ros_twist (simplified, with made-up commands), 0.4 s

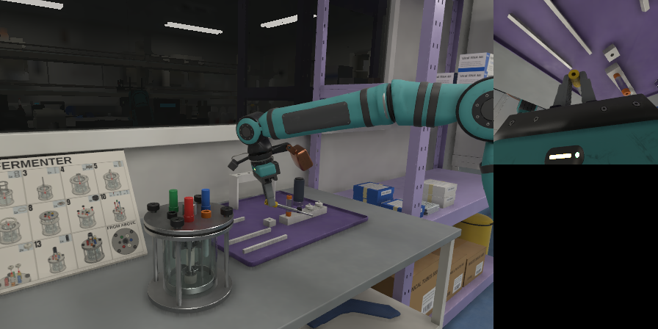R 731 180 918, -11 -21 -97, 89 -45 -1, 17. Base. Camera 18 842 1212, 77 -61 -19, -62 -78 2

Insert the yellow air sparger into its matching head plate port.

twist: {linear: {x: -0.037, y: 0.202, z: 0.190}, angular: {x: 0.91, y: -0.25, z: 0.66}}
gripper: {position: 0.000}
cmd_vel: {linear: {x: 0.000, y: 0.000}, angular: {z: 0.000}}
